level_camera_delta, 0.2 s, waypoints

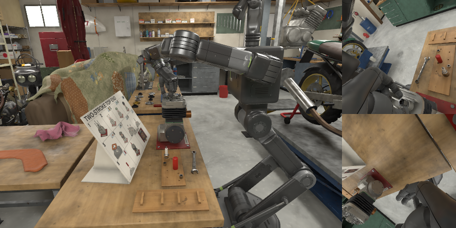R -13 235 1340, 24 0 -97, -2 100 -1, 66, tips 15 6 124, 24 87 125, 6 88 126, -10 40 66, -21 39 59. L -21 243 964, 0 100 1, -76 -1 65, 9, tips 15 -30 125, 16 -64 125, 6 -43 73, -10 -39 63, -21 -39 58. Base. Camera 499, -1 33 94, 100 2 0

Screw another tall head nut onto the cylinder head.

R500500500500500500501t499499500m500500500r500500499l500500500 L499501500500412500501t500500500i500499501m500500501r500500502l500501501 B500501500
